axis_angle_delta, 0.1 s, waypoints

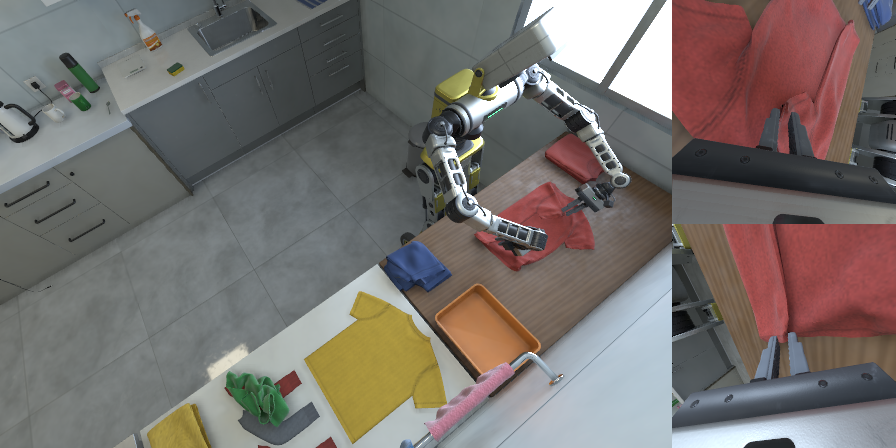R 422 -165 77, -50 7 -87, 87 0 -50, 14. L 484 172 45, -24 -66 -71, -84 -22 50, 14. Base. Camera 647 -925 1345, -48 18 -86, 55 82 -14

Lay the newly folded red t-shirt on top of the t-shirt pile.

right position: 0.6 0.2 0.6; rotation: -0.67 0.73 0.12 0.7; gripper: 1.7
left position: 0.6 0.8 1.0; rotation: -0.87 -0.42 0.28 0.6
base: 0.0 0.0 0.0
